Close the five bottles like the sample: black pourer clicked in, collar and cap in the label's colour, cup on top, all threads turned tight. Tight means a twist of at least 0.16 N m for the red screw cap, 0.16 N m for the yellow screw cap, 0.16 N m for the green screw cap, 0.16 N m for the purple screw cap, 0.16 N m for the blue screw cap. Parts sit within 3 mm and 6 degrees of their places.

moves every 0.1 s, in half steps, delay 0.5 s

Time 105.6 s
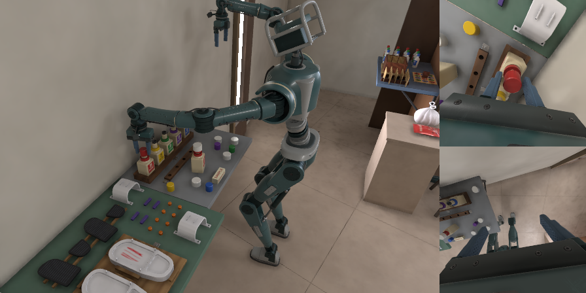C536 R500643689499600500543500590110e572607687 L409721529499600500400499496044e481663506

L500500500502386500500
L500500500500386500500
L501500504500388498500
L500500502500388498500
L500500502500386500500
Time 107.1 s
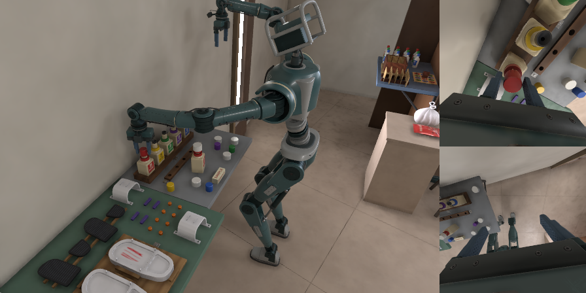C536 R500643689499600500543500590110e572607687 L409721530499600502597500524044e481663506

L500500500500496500466
L500500500500508500500
L500500500500548500500
L500500500500590500500
L500500500500610500500
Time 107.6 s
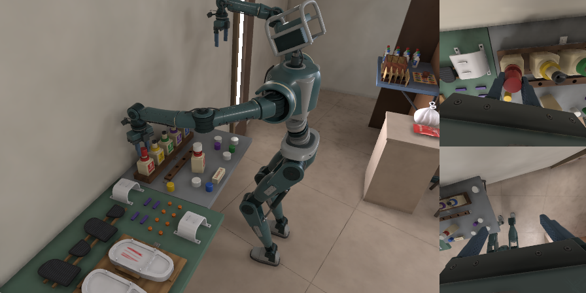C536 R500642689499600500543500590110e572607687 L409721530499600501566500575033e481663507

L502500500500612500500
L502500500500616500500
L502500500500614500500
L502500500500616500500
L502500500500614500500
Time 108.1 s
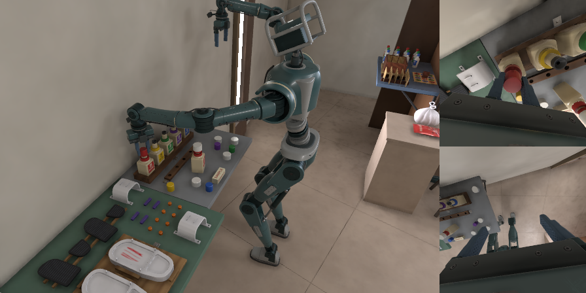C536 R500642689499600500543500590110e572607687 L409721530500600501596500529033e481663507

L502500498500614500500e498490500
L502500498500614500500
L502500498500614500500
L500500498500614500500
L500500498500614500500
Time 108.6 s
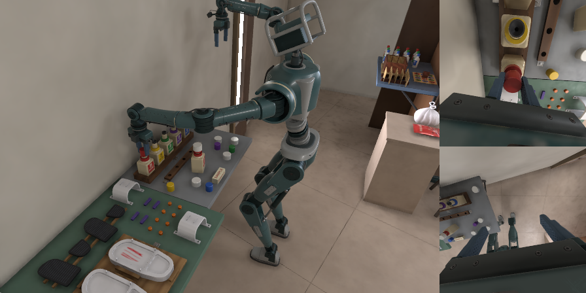C536 R499643689499600500543500590110e572607687 L409721530500600501563500422033e481664507

L500500498500614502500
L500500498500614502500
L500500498500614500500
L500502498500612500500
L498502498500614502500
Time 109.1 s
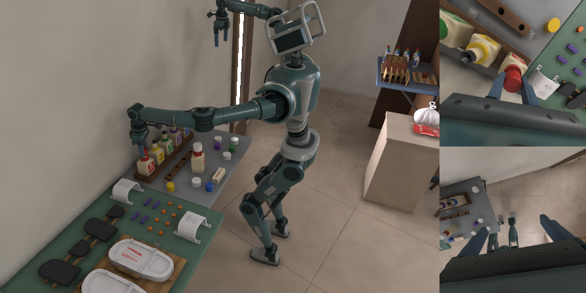C536 R499642689499600500543500590110e572607687 L410721529501600500461500408033e481663507

L498500498500614502500
L498502500500614500500
L498502500498616500500
L498502500498614502500
L498500500500612502500
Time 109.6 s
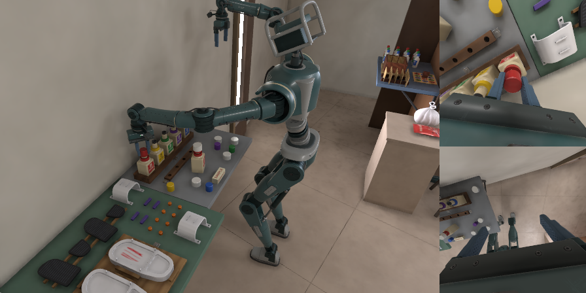C536 R500642689499600500543500590110e572607687 L409721529500600500401500489033e481663506

L498500500500614500500
L498500500500616500500
L500500500500608502500
L500500500500566502500
L500500500500524500500
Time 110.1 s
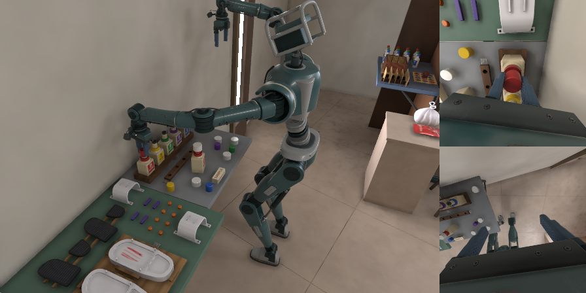C536 R500643689499600500543500590110e572607687 L409722529499600500434499575033e481664506

hold
hold
L500500500500500500511
L500500500500490500500
L500500500500452500500
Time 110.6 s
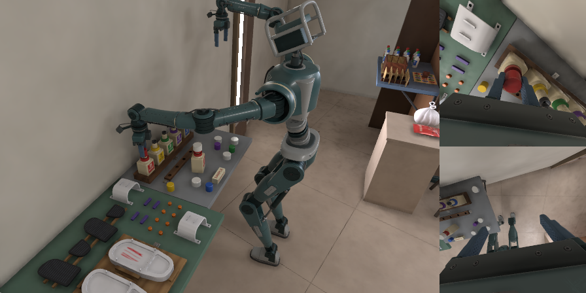C536 R500642689499600500543500590110e572607687 L409722529499600501502499600033e481664506

L500500500500410500500
L500500500500392500500
L500500500500386500500e502492500
L502500500502386500500
L502500500502386500500
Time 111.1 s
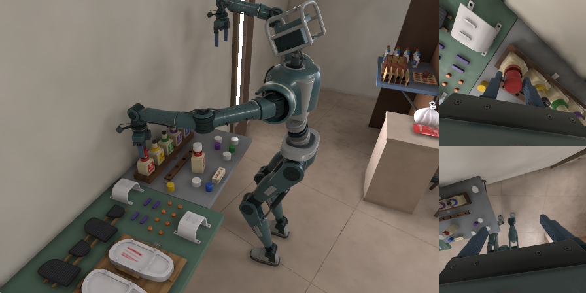C536 R499643689499600500543500590110e572607687 L409722529499600500477499597044e481664506

L502502498500386500500
L500500500500386500500
L502500500500386500500
L502500500500386500500
L502500500500388500500
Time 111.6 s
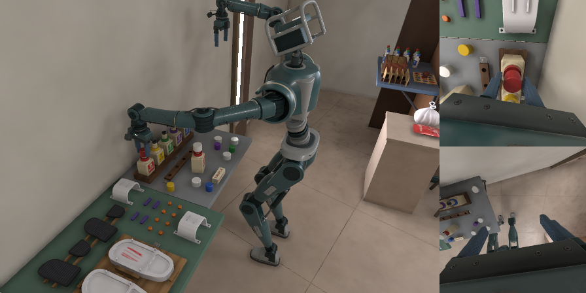C536 R500642689499600500543500590110e572607687 L409722529499600500407499537044e481663506

L500500502500386500500
L500500502500386500500
L500500502502386500500
L500500502502386500500
L500500500500386500500
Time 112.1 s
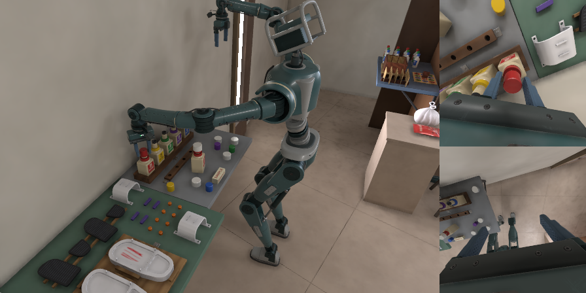C536 R500643689499600500543500590110e572607687 L410722529500600500430500428044e481663506

L498500500500388500500
L498500502500388500500e496490503
L500500502500388498500
L500498500500386498500
L498500500500388500500
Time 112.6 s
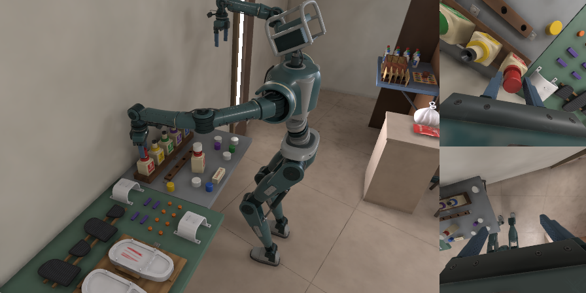C536 R499642689499600500543500590110e572607687 L410722529500600500530500405044e481664506

L498500500500386500500
L500500500502386500500
L500500500500388500500
L500500498500388500500
L498500500500394500460
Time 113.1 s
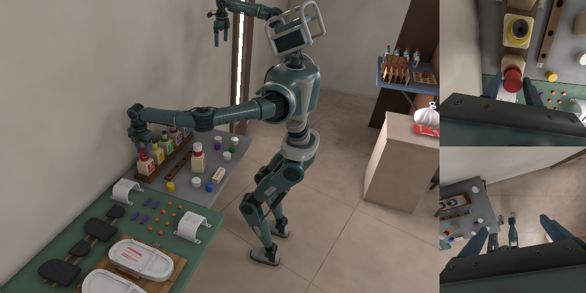C536 R499642689499600500543500590110e572607687 L409722530500600501595500470044e481663507

L500500500500432500460
L500500500500476500460
hold
L500500500500508500500
L500500500500548500500
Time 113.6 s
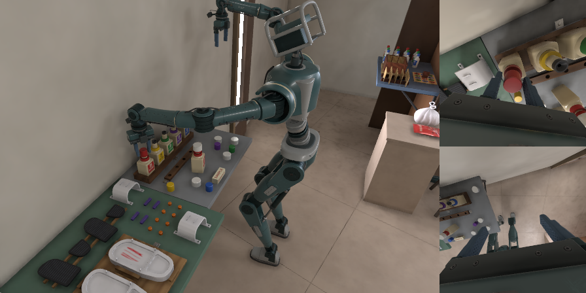C536 R500642689499600500543500590110e572607687 L409722529499600501573500568041e481663506

L500500500500592500500
L500500500500612500500
L502500502500614500500
L502500500500614500500
L502500500500614500500
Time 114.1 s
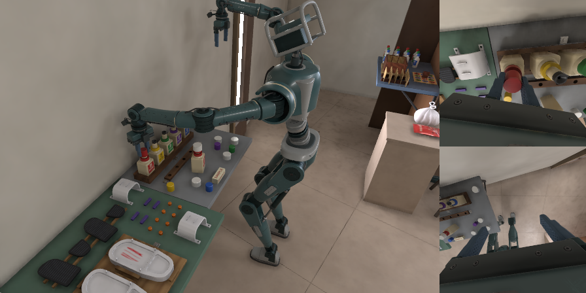C536 R500643689499600500543500590110e572607687 L409722530499600501576500565033e481663506

L502500500500614500500
L502500500500616500500
L502500500500614500500
L502500498500614500500
L502500498500612502500
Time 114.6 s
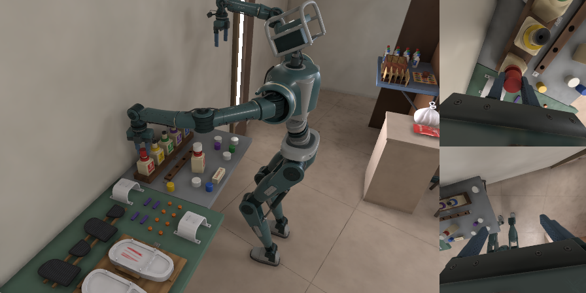C536 R499643689499600500543500590110e572607687 L409722530500600501594500466033e481663507

L502500498500614502500
L500500498500614500500
L500500498498612500500
L500500498498614500500e500494500
L500500498500614500500
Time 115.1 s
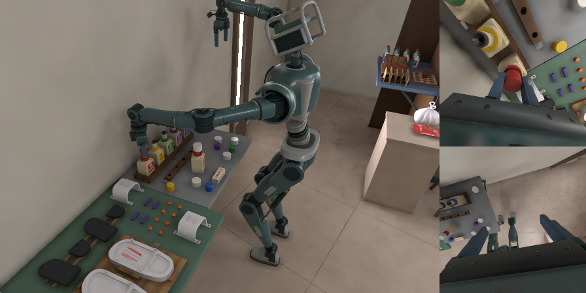C536 R499643689499600500543500590110e572607687 L410722529500600501503501400033e481664507

L498500498500614500500
L498500498500614500500
L498500500500614500500
L500500500500612502500
L500500500500612502500
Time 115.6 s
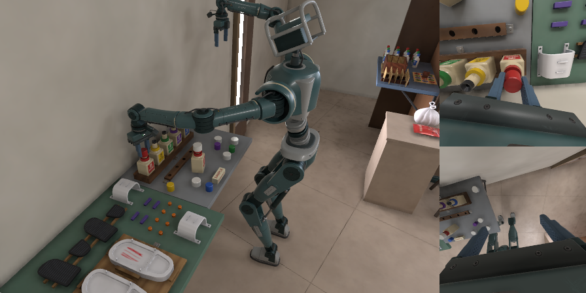C536 R499642689499600500543500590110e572606687 L410722529500600500419500441033e481663507

L498500500500614500500
L498500500500614500500
L498500500500614500500
L500500500500616500500
L500500502500608500500
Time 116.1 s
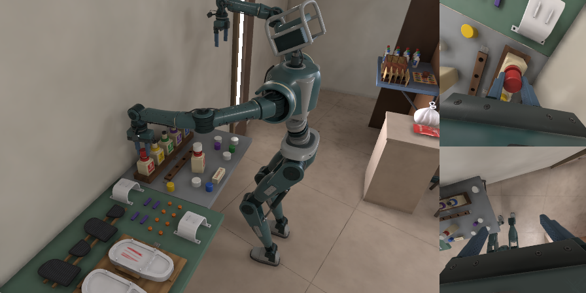C536 R500643689499600500543500590110e572607687 L409722529499600500409499542033e481664506

L500500500500566500500
L500500500500524500500
hold
hold
L500500500500498500511
